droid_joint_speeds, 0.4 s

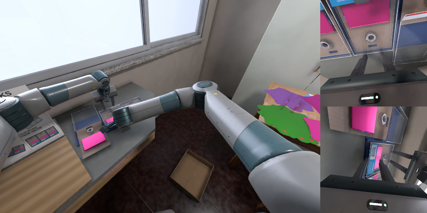R joints 83 7 -100 104 -145 71 -7, 645 160 38, 63 32 -71, 63 32 71, 43. L joints 85 29 -90 75 -113 80 75, 800 238 27, 31 15 -94, -45 89 -1, 49. Torso joints 579. Base. Head -9 40. Camera 140 -12 553, 75 -12 -65, -16 -99 0

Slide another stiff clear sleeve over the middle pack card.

[0.11, 0.04, 0.09, 0.16, 0.13, 0.13, 0.01, 0.67, 0.00, 0.00, 0.00, 0.00, 0.00, 0.00, 0.00, 0.61, 0.000, 0.000, 0.000, 0.000, 0.00, 0.00]
